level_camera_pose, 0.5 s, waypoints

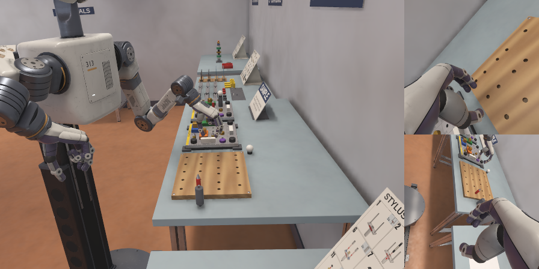R -319 335 622, 0 100 0, 55 0 84, 39, tips 15 20 124, 24 74 126, 6 74 125, -10 40 66, -22 39 59. L 5 486 1163, 1 100 1, -97 1 26, 40, tips 15 -19 124, 24 -75 125, 7 -75 125, -10 -40 66, -21 -39 59. Base. Camera 589, -2 39 92, 100 5 0
R420584405500600500555500584039t500500500i500500500m500500500r500500500l500500500 L501622541501600501403501526040t500500500i500500500m500500500r500500500l500500500 B500500500

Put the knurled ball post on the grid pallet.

R420584405500600501555500584040i499500500m500501500 L499620493501600500416500554041
